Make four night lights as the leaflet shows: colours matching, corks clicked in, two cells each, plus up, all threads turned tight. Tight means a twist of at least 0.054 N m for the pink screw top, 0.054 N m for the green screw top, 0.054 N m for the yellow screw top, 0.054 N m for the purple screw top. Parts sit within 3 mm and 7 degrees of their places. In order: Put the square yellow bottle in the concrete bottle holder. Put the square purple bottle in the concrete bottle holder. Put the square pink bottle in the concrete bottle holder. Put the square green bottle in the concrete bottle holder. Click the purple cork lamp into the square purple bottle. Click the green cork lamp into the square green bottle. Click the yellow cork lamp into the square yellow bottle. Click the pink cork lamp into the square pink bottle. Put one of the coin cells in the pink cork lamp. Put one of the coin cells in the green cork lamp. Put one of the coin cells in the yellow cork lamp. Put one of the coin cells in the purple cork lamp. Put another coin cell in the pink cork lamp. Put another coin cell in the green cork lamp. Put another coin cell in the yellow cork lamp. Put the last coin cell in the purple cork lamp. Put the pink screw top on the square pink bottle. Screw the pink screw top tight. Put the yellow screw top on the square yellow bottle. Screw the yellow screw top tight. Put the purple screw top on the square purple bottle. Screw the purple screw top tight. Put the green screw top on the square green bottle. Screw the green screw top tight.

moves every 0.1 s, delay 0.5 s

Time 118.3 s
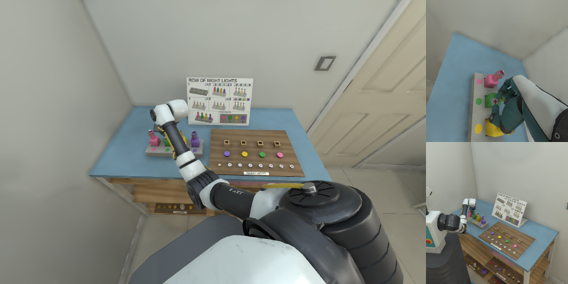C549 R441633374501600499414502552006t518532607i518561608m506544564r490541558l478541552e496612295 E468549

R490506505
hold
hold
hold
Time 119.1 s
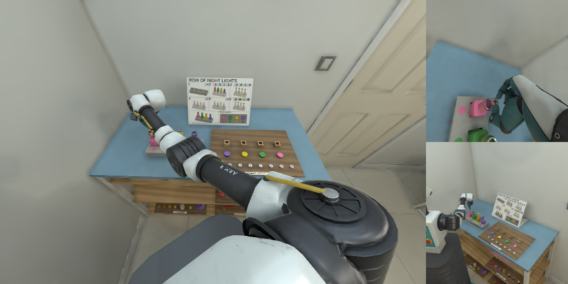C549 R419631386501600499414501552006t518532607i518561608m506544564r490541558l478541552e484586309 E468549

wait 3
R500498497
hold
hold
R500497499
hold
hold
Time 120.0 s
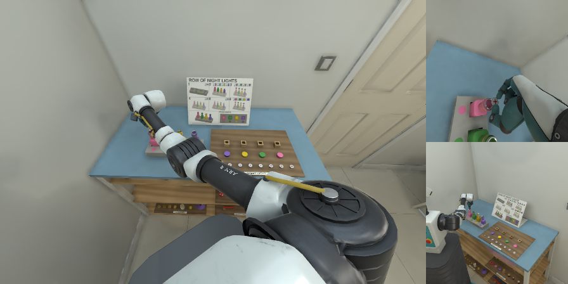C549 R419631386501600500414501552006t518532607i518561608m506544564r490541558l478541552e484587309 E468549

R500504497
R500509497501500501500
R500512497
R500508498
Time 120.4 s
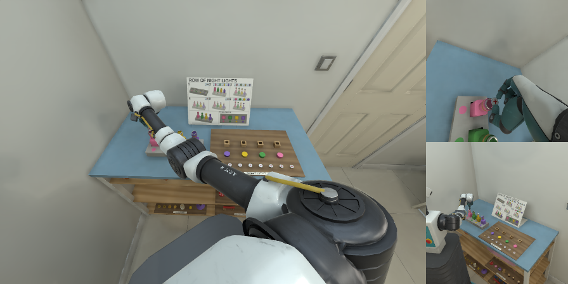C549 R419631385501600500414501552006t518532607i518561608m506544564r490541558l478541552e484587308 E468549

R500504498
R500501498t500502499r500501500
Rt500501500i500499500
Rt500499500i500501500r500499500
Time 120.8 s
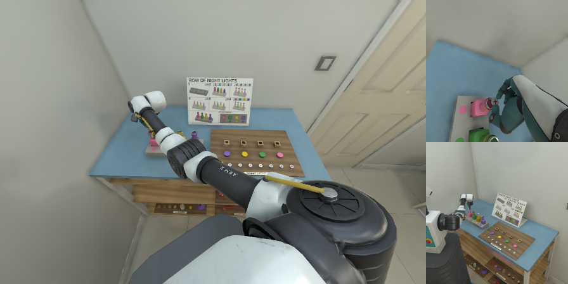C549 R419633385500600500414500552006t518532607i518561608m506544564r490541558l478541552e484588308 E468549

Rt500496500i500504500r500499500
Rt500495501i500505500
Rt500497500i499504500m500499504r500500503l500498502
Rm500500506r500500504l501498503
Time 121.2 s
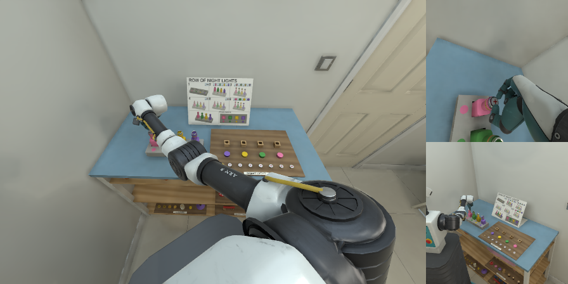C549 R419636385500600500414500552006t518532607i518561608m506544564r490542558l478541552e484589308 E468549

Rm500499507l500498505
Rm500500505r500500502
Rm500500504r500500502l500500503
Rr500500502
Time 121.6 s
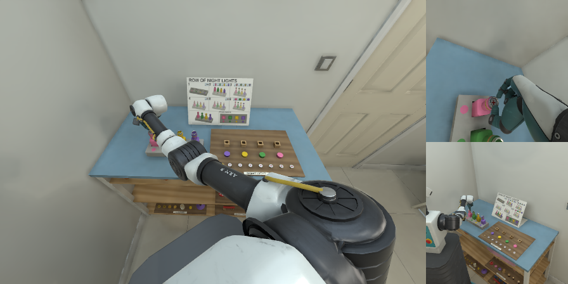C549 R419636385500600500414500552011t518528607i518564608m506544564r490541558l478541552e484589308 E468549

Rr500500502l501500502
Rr500500502
Rr500500502
R501494498l500500501
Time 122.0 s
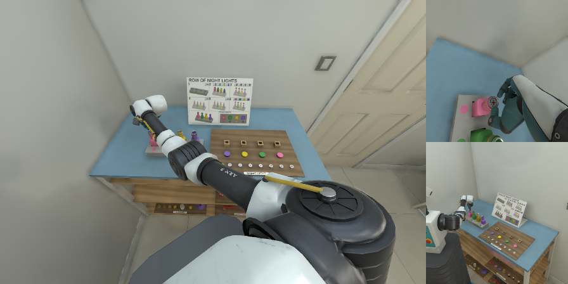C549 R419636385500600500414500552012t518527607i517566608m506543572r490541562l478539557e484589308 E468549

R502488498r500499501
R508483495500501500500
R519482489500502500500
R530483483500502500500
R541491478500502500500
R548501475500503499500
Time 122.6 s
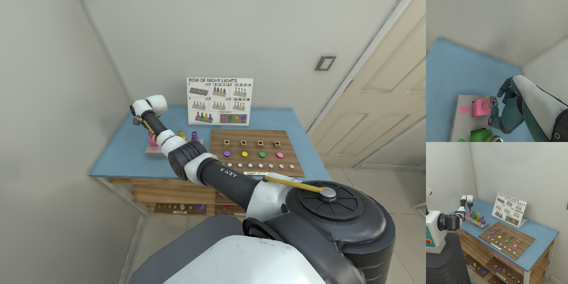C549 R419635385500600500414500552013t518527607i517566608m506544574r490541565l479539559e484589308 E468549

R553510472499503499500
R554513472499503499500
R553514473499503499500
R554515473499503499500
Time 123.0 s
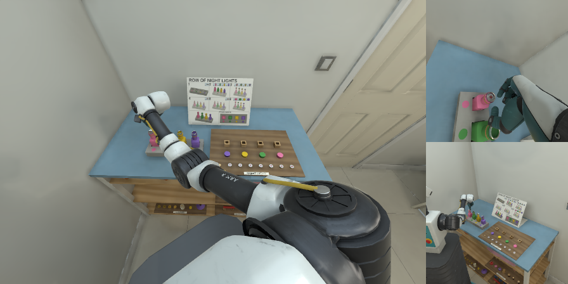C549 R426629382499600500416499554013t518527607i517566608m506544574r490540566l479539560e487597303 E468549

R554516475499503500500
R555517476499503500500
R555517478500503499500
R555516479500503499500
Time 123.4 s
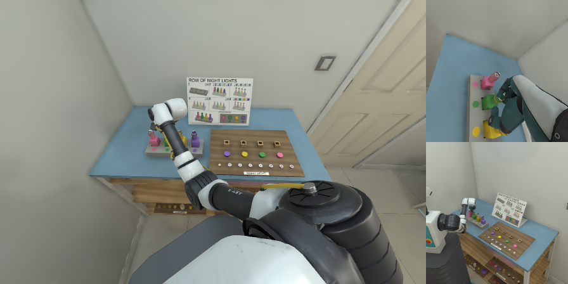C549 R445632373499600501418499557013t518527607i517566608m506544574r490540566l479539560e496613294 E468549

R555517482500503499500
R556518484499504500500
R557520487499505500500
R557520489499505500500
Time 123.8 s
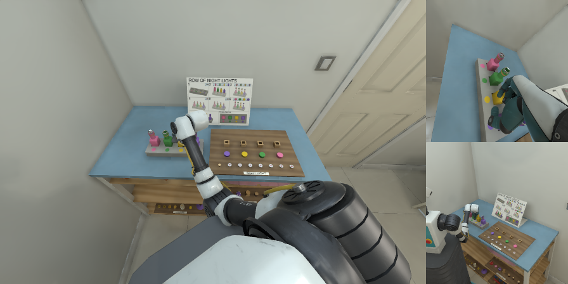C549 R466638363499600500420499561013t518527607i517566608m506544574r490540566l479539560e511626284 E468549

R556520492500505500500
R556520493500504500500
R553522494500504500500
R548522495500504500500
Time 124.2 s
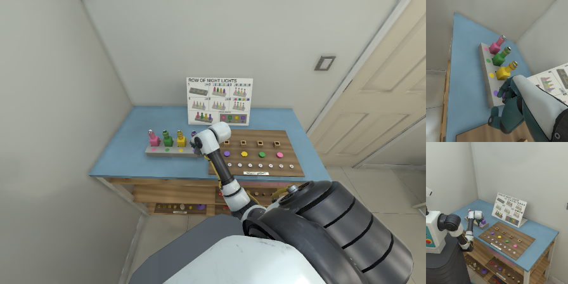C549 R488645357500600500423500564013t518527607i517566608m506544574r490540566l479539560e536633278 E468549

R532521497500503500500
R517517499500502500500
R505510500
hold
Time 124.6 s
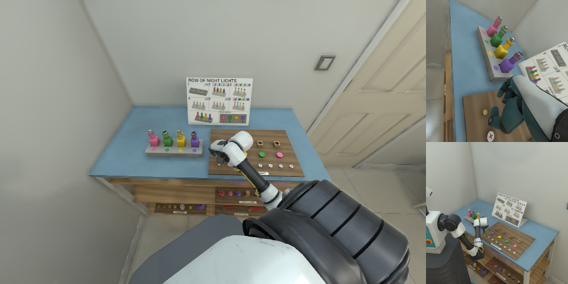C549 R510654353500600500428500569013t518527607i517566608m506544574r490540566l479539560e572626274 E468549

hold
R499500500
hold
hold
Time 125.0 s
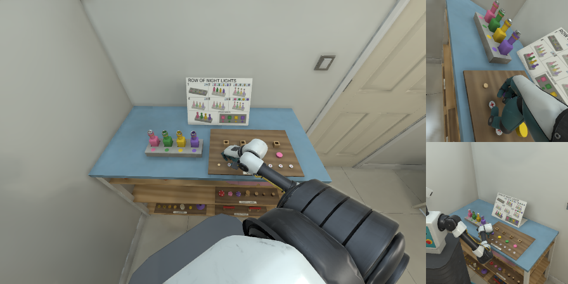C549 R524662352499600500431499572013t518527607i517566608m506544574r490540566l479539560e591613273 E468549

hold
hold
hold
R498499501
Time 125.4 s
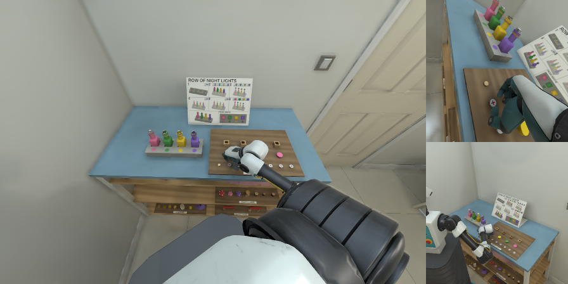C549 R525663352499600500431500572013t518527607i517566608m506544574r490540566l479539560e592613272 E468549

R497499501
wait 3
R499502500
R499506501
R498509501
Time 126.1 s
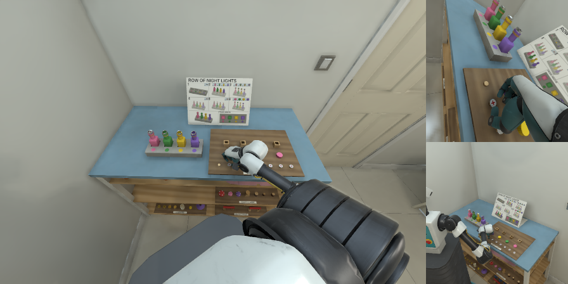C549 R524663352499600500431500572013t518527607i517566608m506544574r490540566l479539560e591614272 E468549

R498508501
hold
R499501500
hold
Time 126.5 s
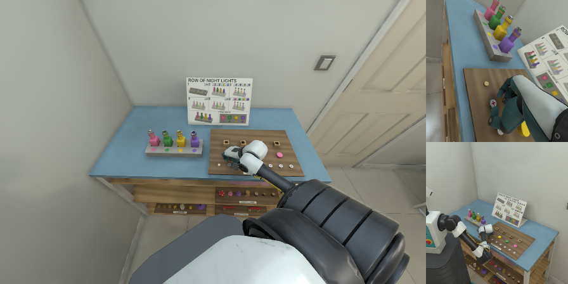C549 R524664353500600500431500572013t518527607i517566608m506544574r490540566l479539560e591614272 E468549

Rt500505500i501495500
R499499500
Ri501495500
Rt500502500i500496500
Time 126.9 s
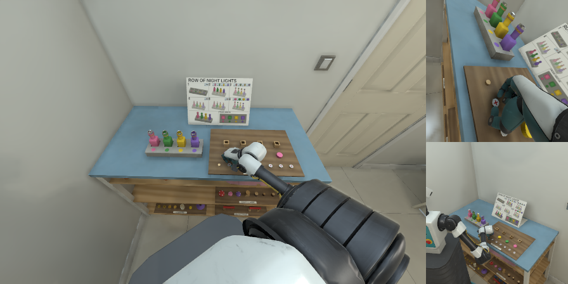C549 R524667353499600500431500572013t518527607i517566608m506544574r490540566l479539560e588617271 E468549

Rt500499499i500498499
Rt500501498i500496498m500500497r500501498l501500498
Rt500502498r500500497
Rt500504499i500496499m500500497r500500497l501500497
Ri501496499m500500497r500500497l501500497
Rm500500497r500500497
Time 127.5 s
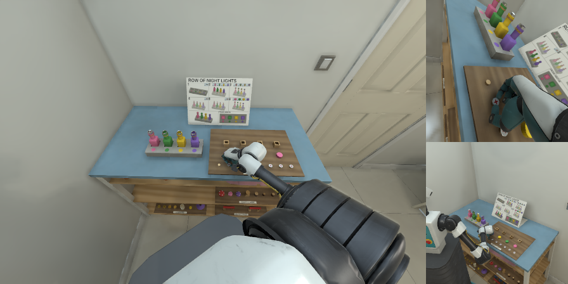C549 R524667353499600500431500572006t518531607i518562609m506544574r490540566l479539560e588617271 E468549

Rt500503498i501496498m500500497r500500497l500500498
R499499500
R498493500m500500497r500501498l500501498
R494485500
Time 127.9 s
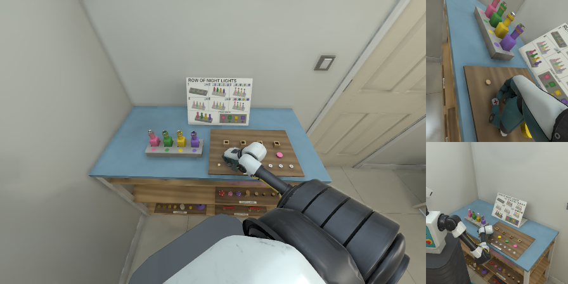C549 R524667353499600500431500572006t518531607i518561608m506544571r490540563l479539558e588617271 E468549

R482475501
R470468503m500501499r500501499l500501499
R457466504
R450468504
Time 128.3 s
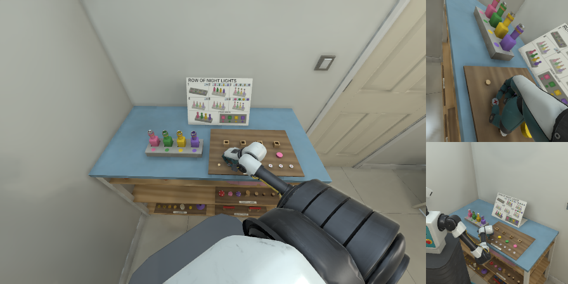C549 R524667353499600500431500572006t518531607i518561608m506544568r490540560l479539555e588617271 E468549

R447471506500500499500r499501499
R447473508
R446475512
R446476515
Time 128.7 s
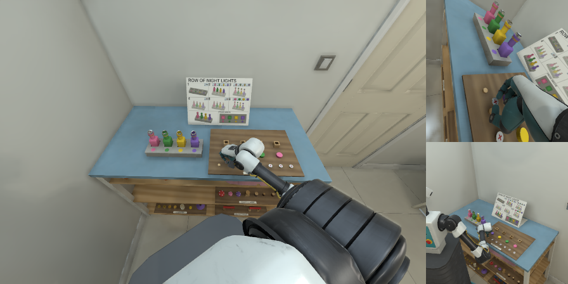C549 R519659353499600500431499572006t518532607i518561608m506544565r490541559l479540553e584619273 E468549

R448477518
R449477520500500500500
R449478523
R450479524
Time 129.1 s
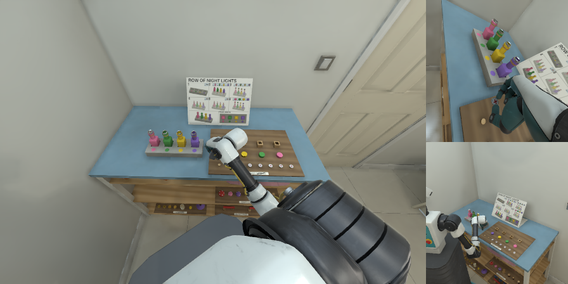C549 R500648356500600500431500572006t518532607i518561608m506545565r490542558l479541553e552632276 E468549

R451480526
R451481527
R452482528
R452483528
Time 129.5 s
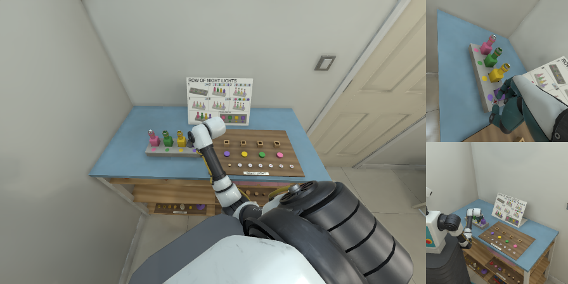C549 R480639362500600500431500572006t518532607i518561608m506545565r490542558l478541553e521629282 E468549

R453488527
R457495524
R472504515
R486510507
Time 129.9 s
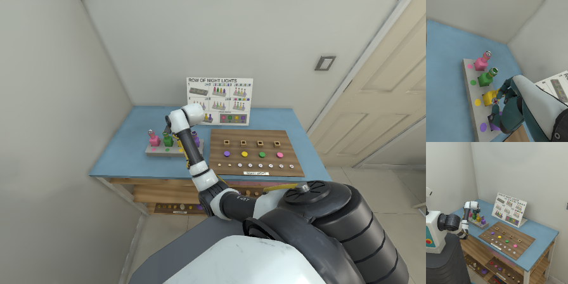C549 R460632373500600499431501572006t518532607i518561608m506545565r490542558l478541553e503619291 E468549

R497509501
hold
hold
hold
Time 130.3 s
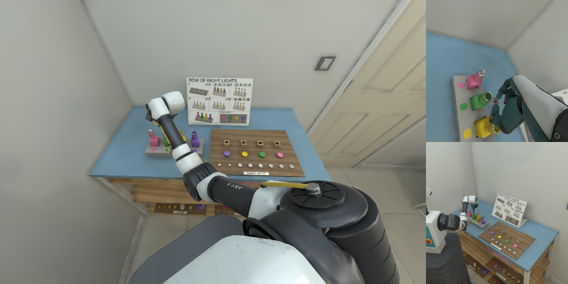C549 R442628383501600499431501572006t518532607i518561608m506545565r490542558l478541553e492606301 E468549

hold
hold
hold
R502499498
